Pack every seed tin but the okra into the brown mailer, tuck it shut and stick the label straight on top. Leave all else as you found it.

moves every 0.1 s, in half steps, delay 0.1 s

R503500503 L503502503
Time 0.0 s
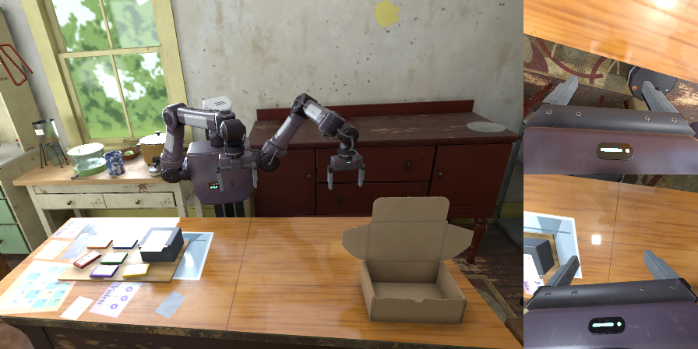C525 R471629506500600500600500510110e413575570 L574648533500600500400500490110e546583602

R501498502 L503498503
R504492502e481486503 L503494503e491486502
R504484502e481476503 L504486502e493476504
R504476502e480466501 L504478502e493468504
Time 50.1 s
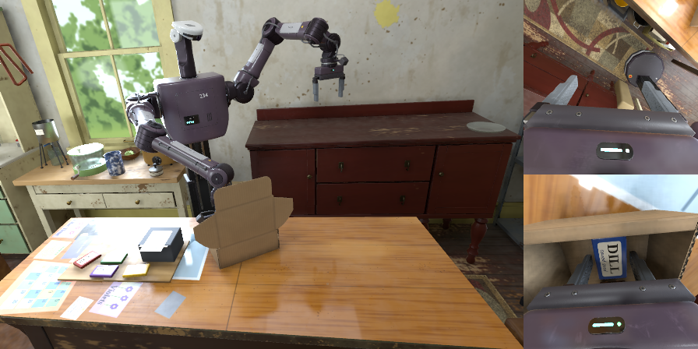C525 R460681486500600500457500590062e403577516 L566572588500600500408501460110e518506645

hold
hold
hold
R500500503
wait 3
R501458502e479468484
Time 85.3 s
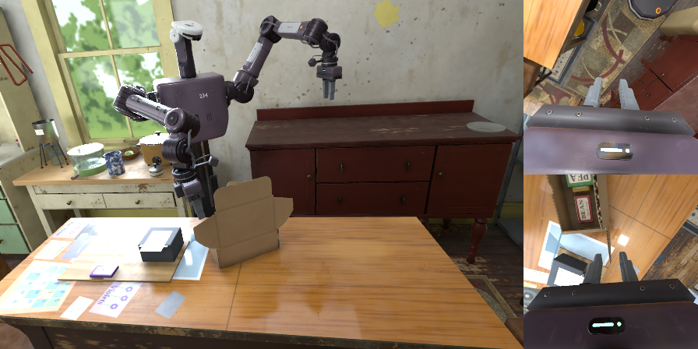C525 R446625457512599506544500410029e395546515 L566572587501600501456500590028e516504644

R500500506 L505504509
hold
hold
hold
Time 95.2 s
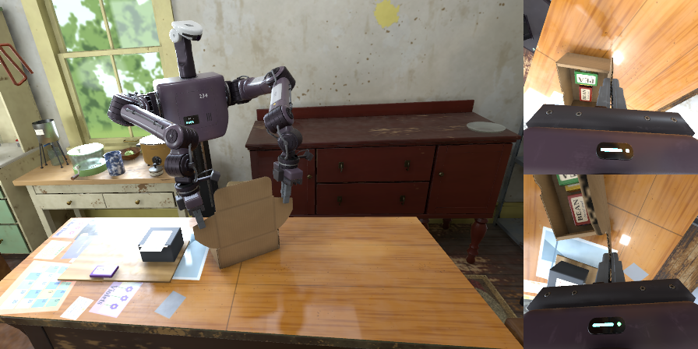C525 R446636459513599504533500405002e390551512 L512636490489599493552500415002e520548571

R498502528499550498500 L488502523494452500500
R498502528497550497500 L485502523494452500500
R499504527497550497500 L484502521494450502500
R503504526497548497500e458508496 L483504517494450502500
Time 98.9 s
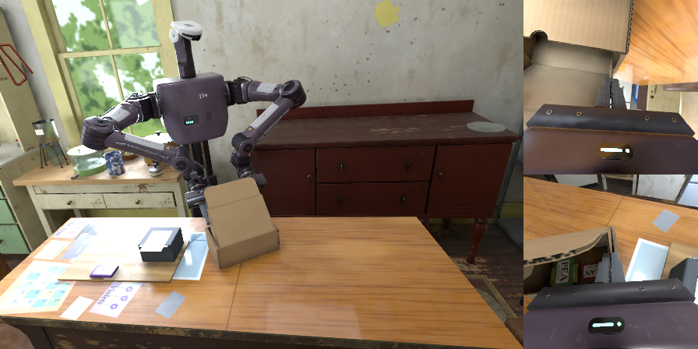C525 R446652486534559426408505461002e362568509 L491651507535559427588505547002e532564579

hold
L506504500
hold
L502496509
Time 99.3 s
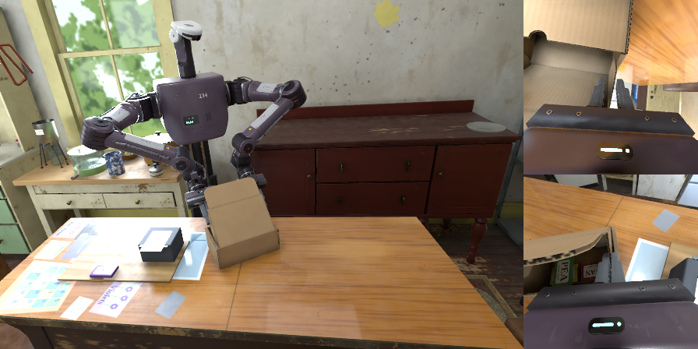C525 R446652486534558426408505461002e362568509 L491652507536559428588505547018e532564579

L499482530
L507474546500500500512
L528474549500500503500
L540482545502502514500
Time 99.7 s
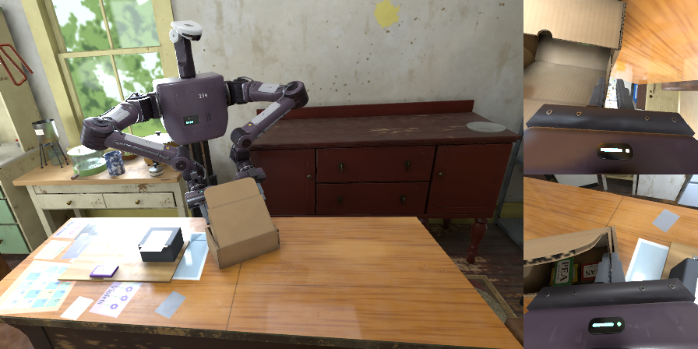C525 R446652486534558426408505461002e362568509 L491647514535560428588505547018e535565583

L530492530507504533500
L513498515510506549500e540480579
L505496506511506556500e536516590
L505494506511508559500e526520577
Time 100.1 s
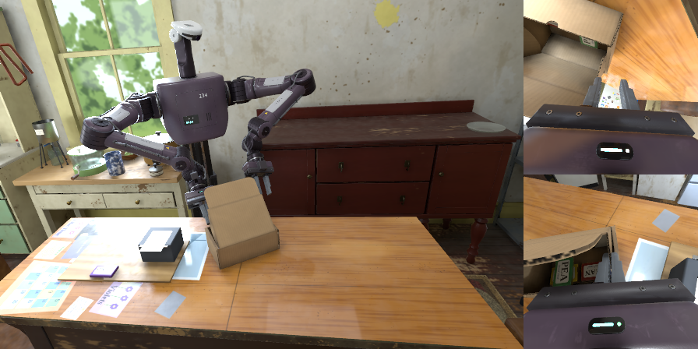C525 R446652486534559426408505461002e362568509 L494644519516570430585527546030e545557603

L505490506512508561500e513508559
L502488506510508562500e505504537
L502488506512506561500e502506521
L504484505512506561500e501510510
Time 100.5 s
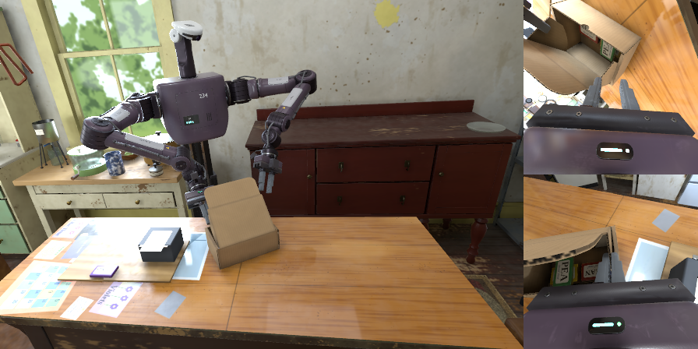C525 R446652486534559426408505462002e362568509 L495641520479574436568558545030e550561624

L502484506512508561500e500506497
L500484506512508561500
L498480504512506561500
L498480504512506561500
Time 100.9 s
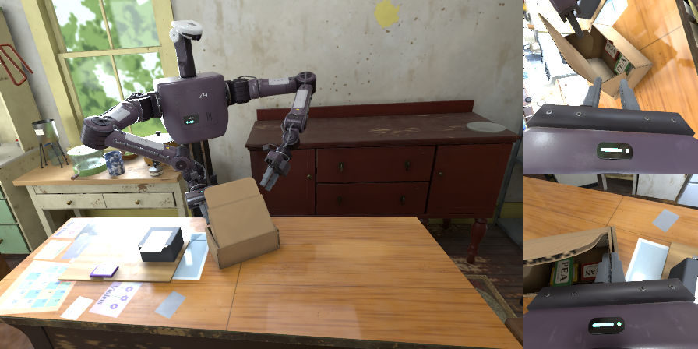C525 R446652486534559427408505461002e362568509 L494637520444562444538578549030e551564630

L497480503511508559500
L497480503511508559500
L497476503512506561500
L497476503512506561500
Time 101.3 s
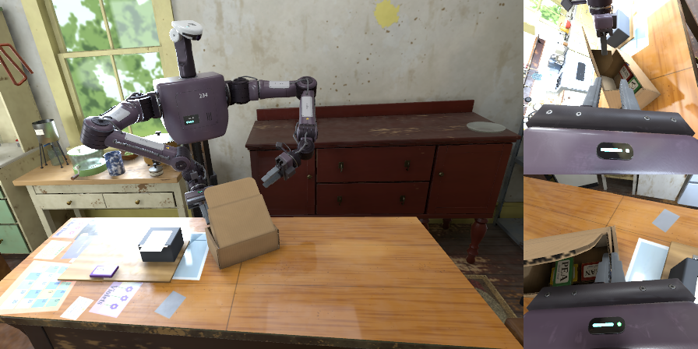C525 R446652486534559427408505461002e362568509 L494632520420535452503583556030e551569628

L497478500511506559500
L494480500508506556500
L481486493505504537500
L467494486
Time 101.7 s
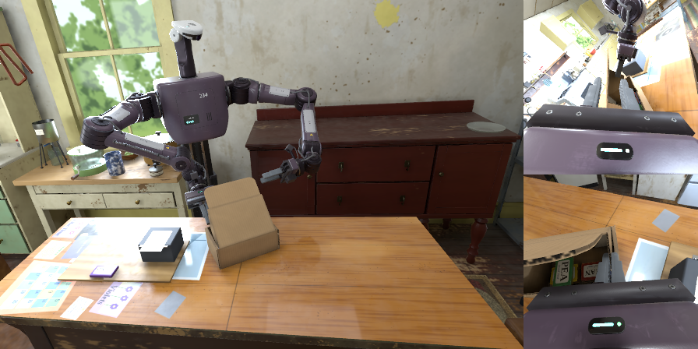C525 R446652486534559427408505461002e362568509 L492627520409503458473573563030e549580623

L458496481
L459500482
L474502488
L490502498500500500492
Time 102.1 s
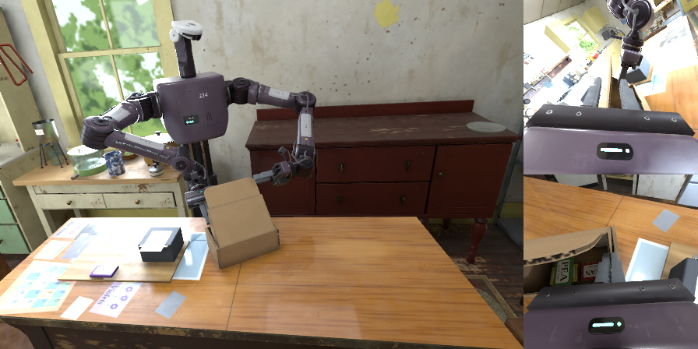C525 R446652486534559427408505461002e362568509 L483626515409500458471572563030e548584619

hold
L503502503500498500492
hold
L501500502500500500492
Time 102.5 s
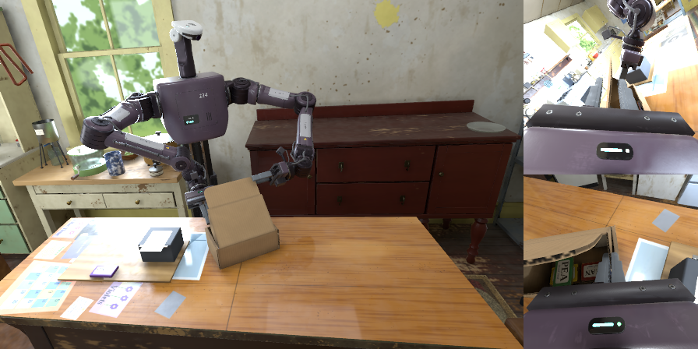C525 R446652486534559427408505461002e362568509 L483626515410501457471572563022e548584619

L501500502500500500492
hold
L503502503498500501492
L503502503498500501494
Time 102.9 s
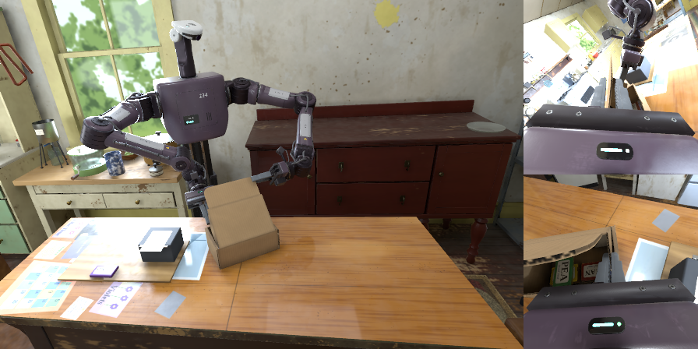C525 R446652486534559427408505461002e362568509 L483626515410500457471572563010e548584619

L501502502500500500496
L501502502500500500497
hold
hold
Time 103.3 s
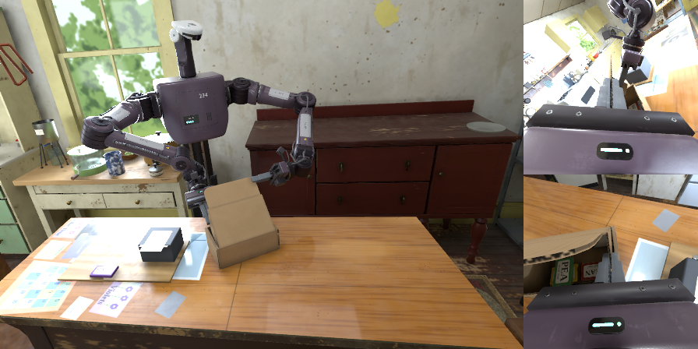C525 R446652486534559427408505461002e362568509 L483626515410500457471572563002e548584619

L501502502500500500497
hold
hold
R505500506500500500516
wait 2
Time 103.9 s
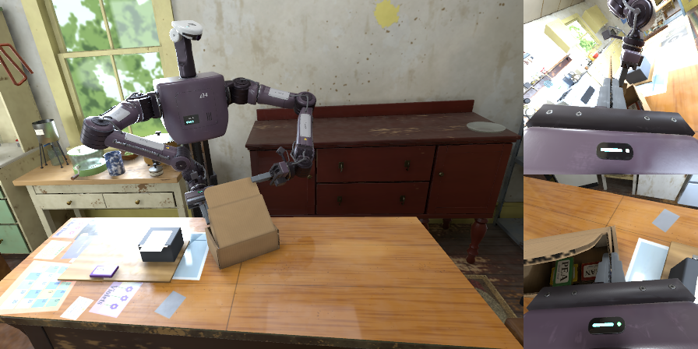C525 R446652486534559426408505461002e362568509 L483626515409501458471572563002e548584619

hold
hold
hold
R499490514
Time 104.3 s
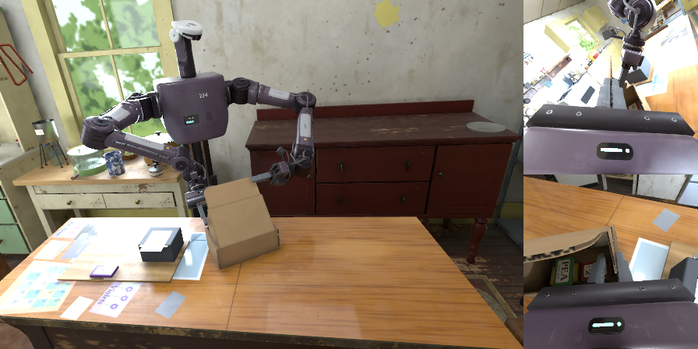C525 R446652486534559427408505461018e362568509 L483626515409501458471572563002e548584619

R486472533
R469462534
R455458515503498500500
R464448486508492501500
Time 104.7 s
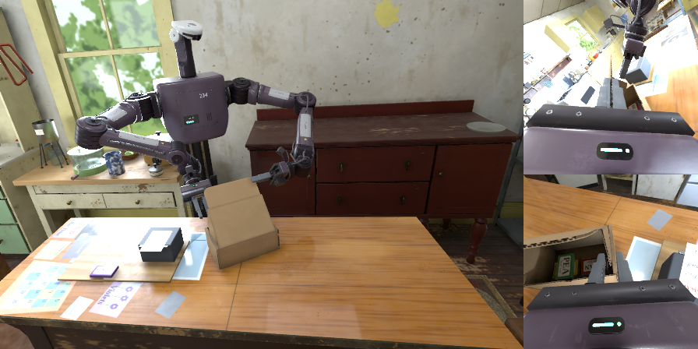C525 R440646491535559427408506461018e356568510 L483626515409501458471572563002e548584619

R491434461514486501500
R513430447517484501540
R525436445520482502540
R544458453524478501540e467476520
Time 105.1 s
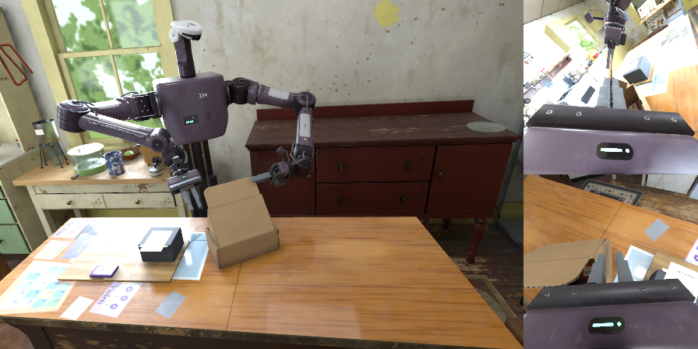C525 R438631480543568440413511451018e342552516 L483626515410501457471572563002e548584619

R567488462531470500540e504486502
R588514471534466500540e532504486 Le498496479
R598524477536464499539e554516478
R599532484537464500500
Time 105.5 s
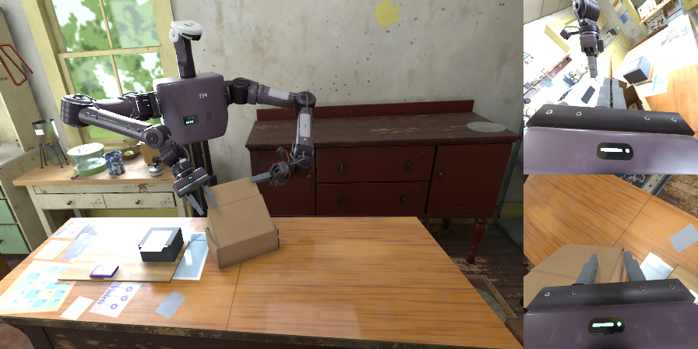C525 R453631472553578465425523438051e349550514 L483626515410501457471572563002e548584619

R596536493536466499500
R595542507533470499500
R591548521526474499500
R590554529523478499500
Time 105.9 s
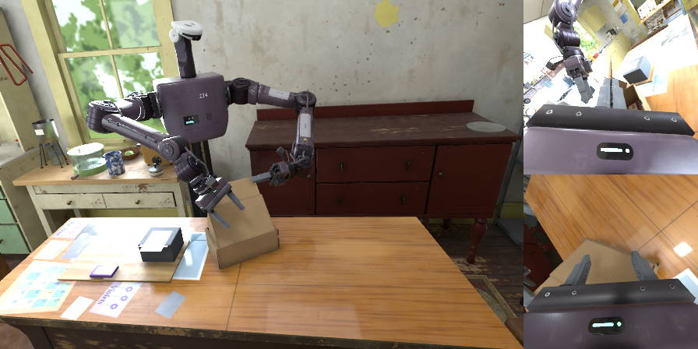C525 R473639471557582500442540429068e371555509 L483626515410501457471572563002e548583619

R588558533523478499500
R578556534520480499500
R563554531516486500500
R536548527510492499500
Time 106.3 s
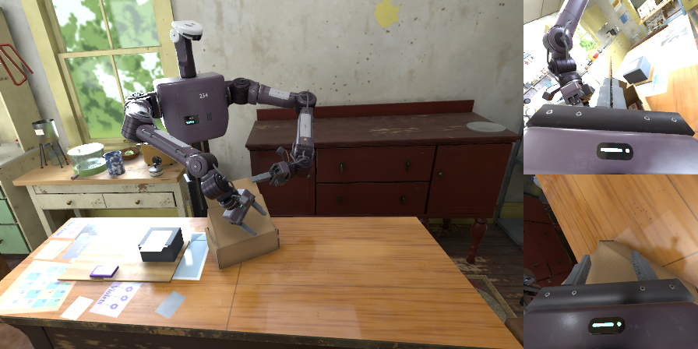C525 R491651478556580522454552428068e396566512 L483626515409501458471572563002e548583619

R511538522503496500500
R496524514 L500508506489500496500
R496512508 L496516511471500488500
L496522514459500482500
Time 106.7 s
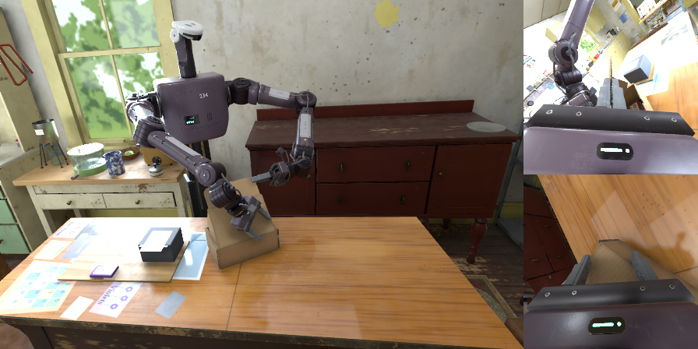C525 R494657481555579526456554428069e403573515 L482628516409500458474579555002e548584619

R502504506500500500500 L498524513455500481500
L498526510454500479500
L499526508454500479500
L500528506454500479500
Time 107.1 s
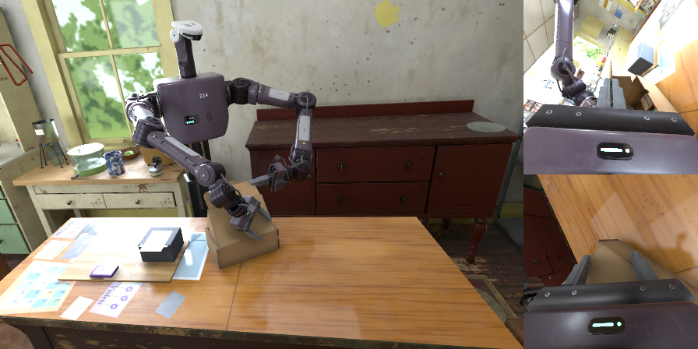C525 R494657482555579526456554428069e403573515 L481633518410500457488596526002e547584618

L503528503454500479500
L503528500452500477500
L504528499452500477500
L505528496454500479500e490504457
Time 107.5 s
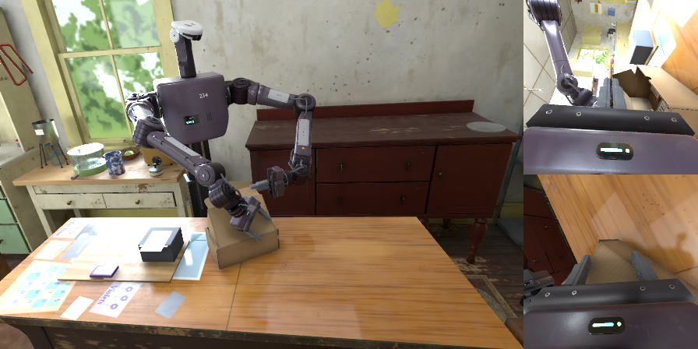C525 R494657482555579526456554429069e403573515 L481638519409500457502600496002e547586616

L505526493454500479500e488504455
L506526492455500478500e486508459
L508526491455500478500
L508524488454500479500
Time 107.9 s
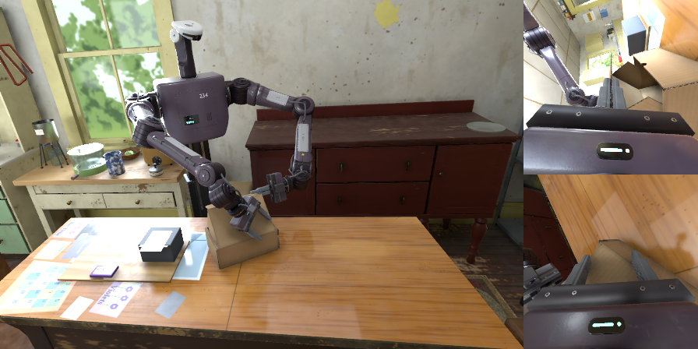C525 R494657482556579526456554429069e403573515 L482644517409500458519589460002e544588609

L510524487454500479500
L510522484454500479500
L510520484454500479500
hold
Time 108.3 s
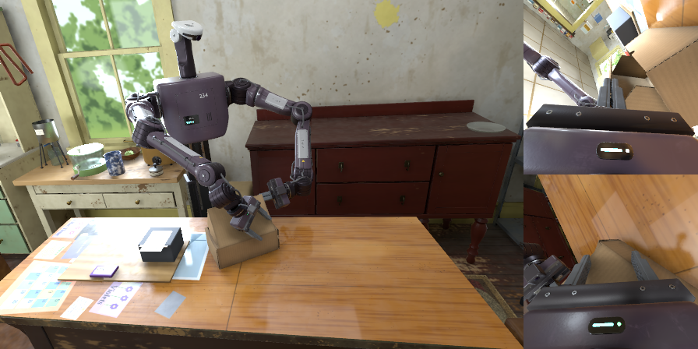C525 R494657482556579526456554429069e403573515 L483648515409500458530570435002e542592606

L500498503507500502500
L498494507529500512528
L500502503534500516500
L503510497526500512500
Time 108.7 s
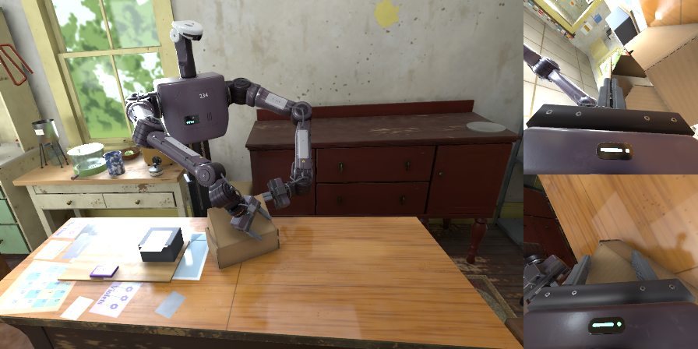C525 R494657482556579526456554429069e403573515 L483647515409500458528574439002e542592606

L505510496514500507500
hold
hold
L503500503521498509500
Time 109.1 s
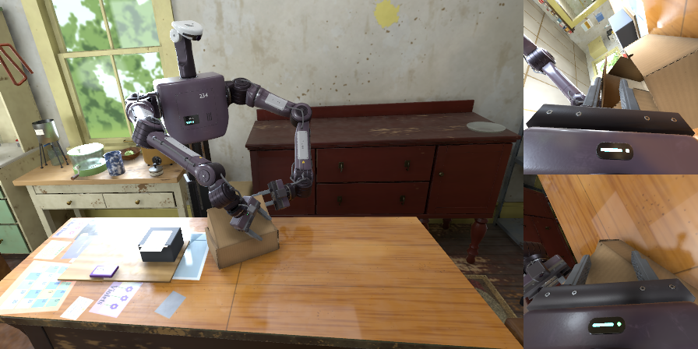C525 R494657481556579526456554429069e403573515 L483649514409500458525581446030e541593606

L503500503541498518500
L503502503548500523500
L501502504548500523500
L503502503546498521500
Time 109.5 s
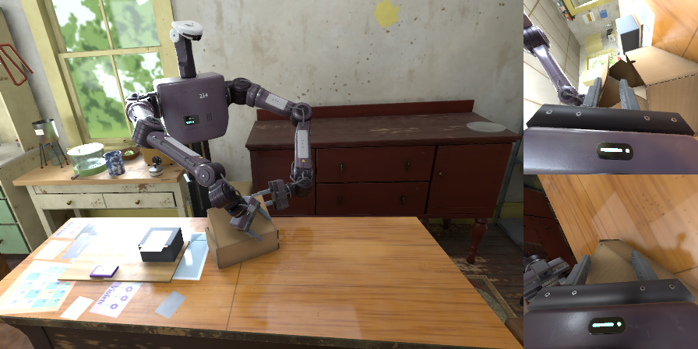C525 R494657481556579526456554429069e403573515 L483649515409500458511596476030e542594608

L503502500546498521500
L503502500548500523500
L504500499548500523500
L505500496548498523500
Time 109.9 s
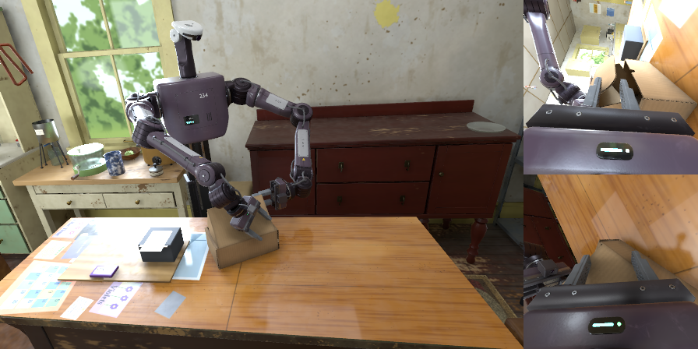C525 R494657481556579526456554429069e403573515 L483648515409500458495599511030e542595610

L505500496546498521500
L506498498546500521500
L505496496546500521492
L508498494541498518500
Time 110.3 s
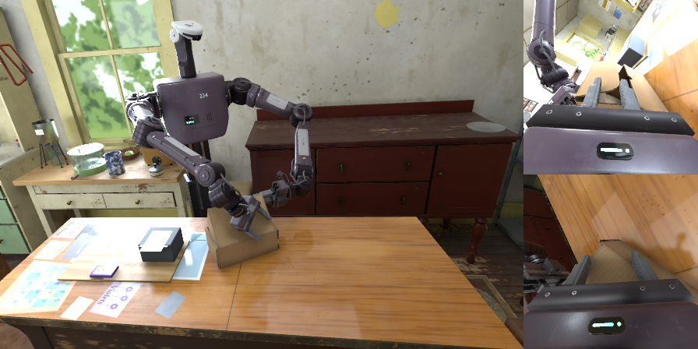C525 R494657481556579526456554429069e403573515 L483647514409500458480587544031e542596612

L508498491529498512500
L511498485507498502500
L511500483488498495500
L511500483478498490492
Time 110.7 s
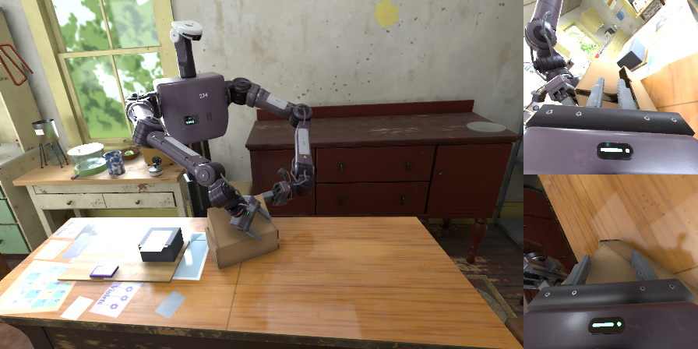C525 R494657481556579526456555429069e403573515 L484647512409500458477583551022e542596611

L511498483475498489500
R500510506498498507500 L508506494479500491494
R498514507496498511500 L503514503484500493500
R498514507495498512500 L501520507486498493497
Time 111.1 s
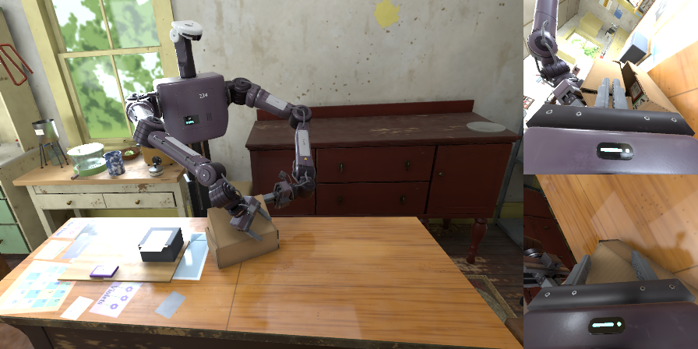C525 R494658481554580525454553429069e404573516 L485647510409500459482591539005e541596609

R498516507493498514500 L501520507486498493500
R498514504493498514500 L501520507486498493500
R500516506495498512500 L501522507486498493500
R498518507495500512500 L501522507486500493500
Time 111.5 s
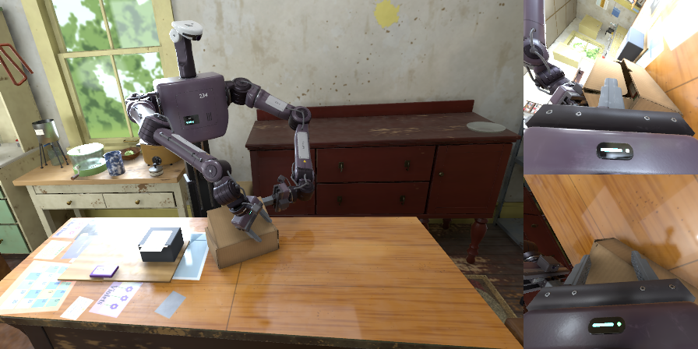C525 R493659481547585522451547427069e408572518 L484651512409500458487595529000e540598609

R500518506493500511500 L501520504486500493500
L503520500484498493500
L503520500484498493500
L504516499489498496500
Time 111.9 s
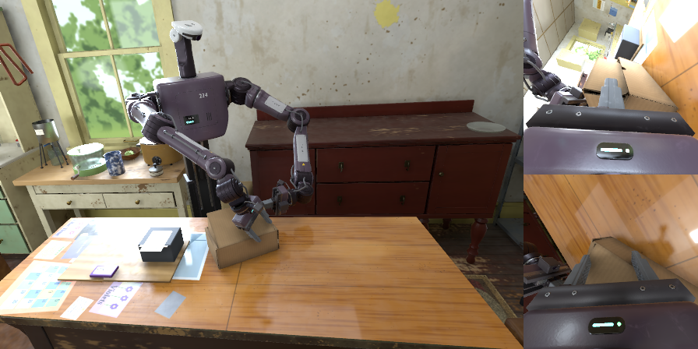C525 R493660481544588520449543425069e411571519 L484655513409500458492598519000e539600608

hold
L504502499499500498500
hold
hold
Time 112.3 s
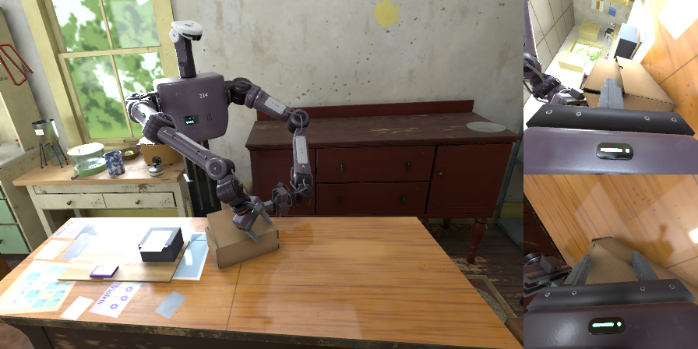C525 R493660481544588520449543425069e411572519 L484656513409500458493598516000e538601607

R500514506498500507500
R498518504496500511500 L503500500
L501496510
L501492520
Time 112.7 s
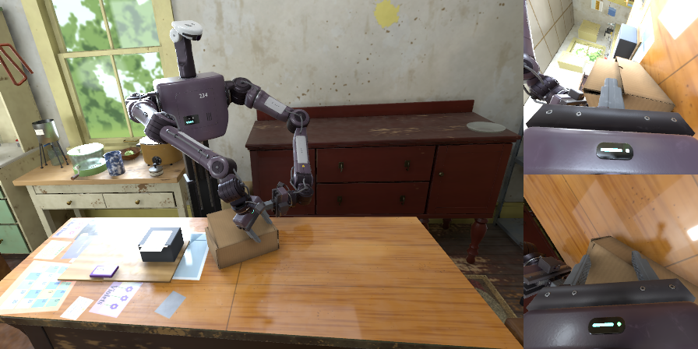C525 R493660481541589520448541425069e413571521 L483656514409500458493598516000e539600608

L520488527e514478507
L545488535e516476513
L559490539
R501516504495500504500 L557492536
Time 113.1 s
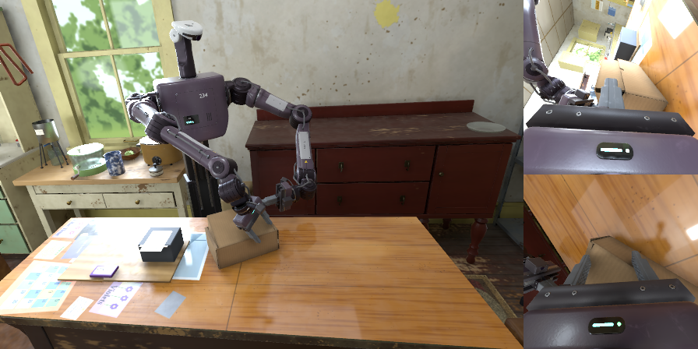C525 R493661481541589520448541425069e413572521 L491653521409501458493599516000e542596614

R500518503494500508500 L535496523
R498522504495500512500 L514500507
R498524504493502514500
R498524504493502514500
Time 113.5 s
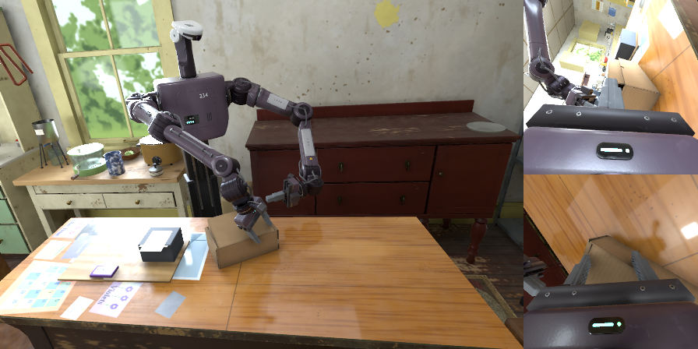C525 R493662481537591518447536424069e415572522 L496652524409501458493599516000e543595616

R498524504495500512500
R498522504495500512500
hold
hold
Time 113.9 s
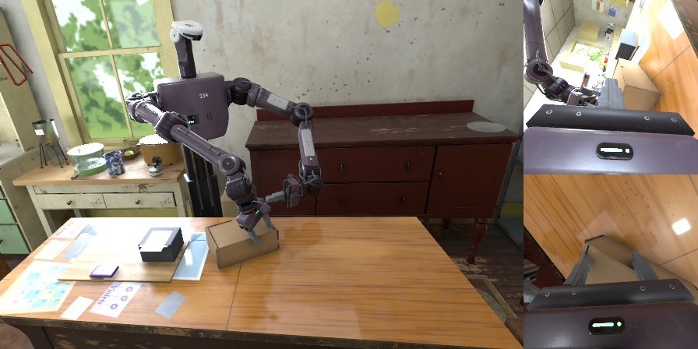C525 R493663481530594515444530423069e420573526 L495652524409500458493599516000e543596616

hold
hold
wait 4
R498472504 L502486499500496484514
R494432502498502504461 L502472496501494467500
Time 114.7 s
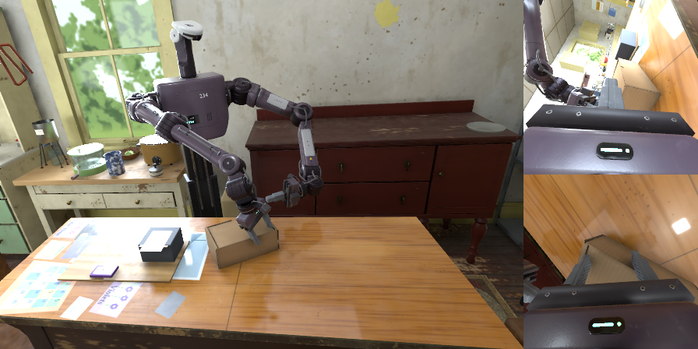C525 R492663481530594515444530423069e420573526 L495652523409502458495599516000e543596616

R475418495502508493500 L506464500503492461500
R448438494510512481500 L504466505505494459500
R424454488515518471500 L504468499502494459500
R412466485519522466500 L506468492502494459500e506448516
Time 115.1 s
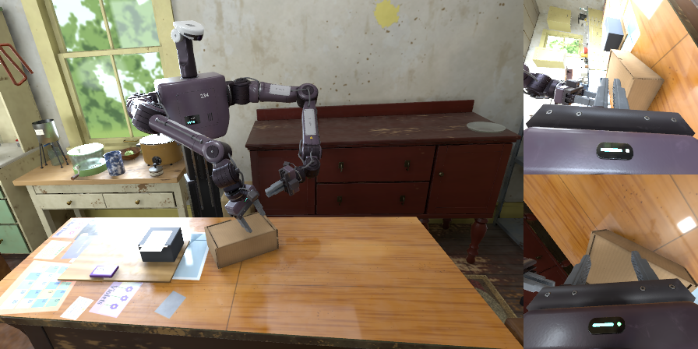C525 R482647479542589517441541430059e396560513 L496643522418532453526595519014e550571621

R409472482519522463500 L511474491503494461500e503468516
R411474484520522465500 L514480491503494461500e500466500
R410476487520522465500e344530511 L515484490503494461500
R408478484520522465500 L518486487503494461500
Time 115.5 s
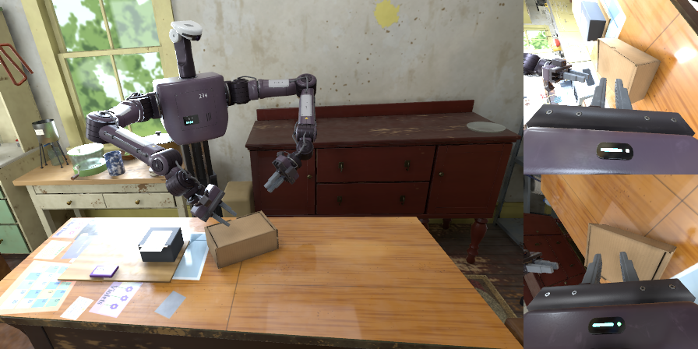C525 R464642475564574519444563445030e368563509 L497639520431553450549584522014e551566626

R405484483519520466500 L517488486503494461500
R404490482518520469500 L517488483503494461500
R404496482517520470500 L516488481503494461500
R402500480517518470500 L519488482503492461500
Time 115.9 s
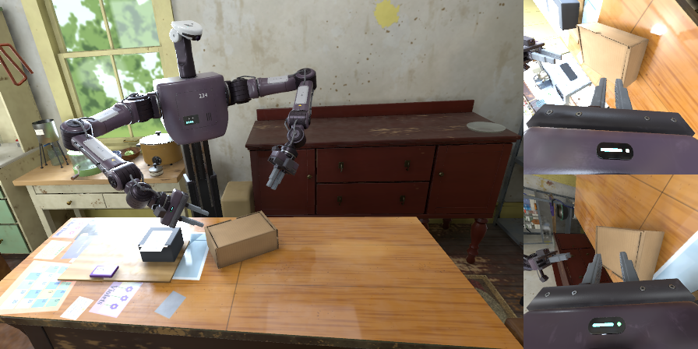C525 R440638470585551515456583466030e336572518 L501635516456574449573563527014e550558624

R401502482517518470500 L519486482503492461500
R402500480515518471500 L520486483503494461500
R402500480515518471500 L520486483503494461500
R402500480517520470500 L519486482503492461500
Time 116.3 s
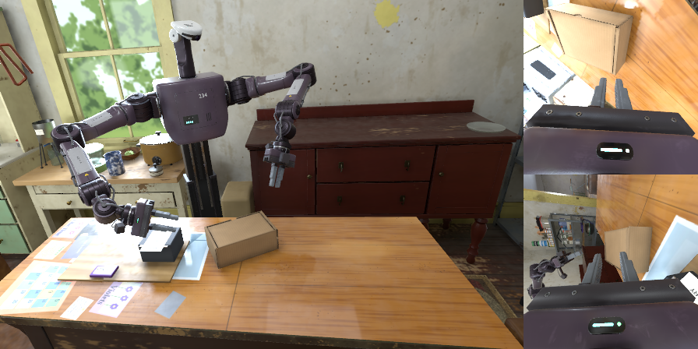C525 R421638466594532509470593479030e325576526 L504632512479583449585541532014e549552618

R400502480517520470500 L519484482502492459500e460444409
R400500480517518470500 L520482483503494461500
R402500480517518470500 L520482483503494461500
R409502482514518473500 L520484486503494463500
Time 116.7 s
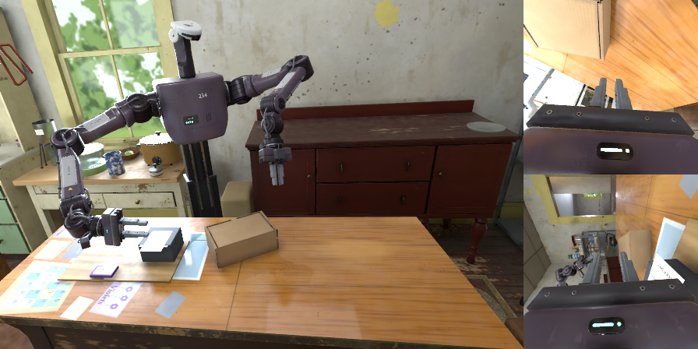C525 R396637460600507496492600496030e317585537 L508628506511586451592510538014e541541603

R444504492509510482500 L515490493502496477500
R483502501 L508498501501498492500
hold
hold
